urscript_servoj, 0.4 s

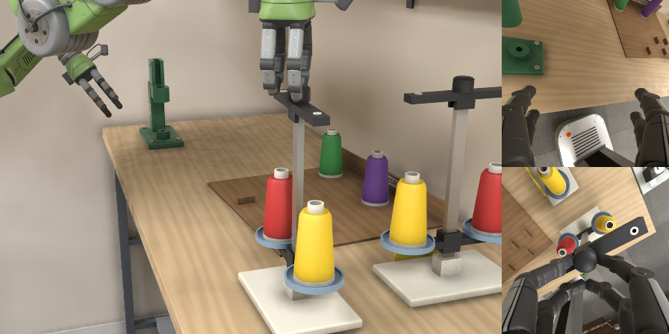R joints 59 35 72 8 66 -156 139, 354 -663 336, 0 0 -100, -67 -75 0, 26, tips 18 -21 147, 18 21 147, -18 6 142, -18 -6 142. L joints 39 -34 21 130 95 -136 106, 346 198 147, 45 -47 -76, -32 -88 35, 126, tips 18 74 147, 18 -74 147, -18 -74 147, -18 74 147. Torso joints 756. Base. Camera -117 -1440 516, 45 84 -31, 88 -47 -1
servoj([1.0376, 0.6195, 1.2541, 0.1456, 1.1584, -2.7157, 2.4226]) # right
rq_move(203) # right
set_thumb([0.018, -0.021, 0.147]) # right
set_index([0.018, 0.021, 0.147]) # right
set_middle([-0.018, 0.006, 0.142]) # right
set_ring([-0.018, -0.006, 0.142]) # right
servoj([0.6776, -0.5867, 0.3652, 2.2646, 1.6497, -2.3814, 1.8507]) # left
rq_move(0) # left
set_thumb([0.018, 0.074, 0.147]) # left
set_index([0.018, -0.074, 0.147]) # left
set_middle([-0.018, -0.074, 0.147]) # left
set_ring([-0.018, 0.074, 0.147]) # left
set_torso([0.756])
set_base([0.000, 0.000, 0.0000])

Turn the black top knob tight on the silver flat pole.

servoj([1.0235, 0.6212, 1.2697, 0.1122, 1.1300, -2.6822, 2.8347]) # right
rq_move(233) # right
set_thumb([0.018, -0.007, 0.142]) # right
set_index([0.018, -0.001, 0.139]) # right
set_middle([-0.018, 0.000, 0.139]) # right
set_ring([-0.018, 0.000, 0.139]) # right
servoj([0.6775, -0.5855, 0.3595, 2.2642, 1.6437, -2.3745, 1.8423]) # left
set_torso([0.757])
set_base([0.000, 0.000, -0.0001])
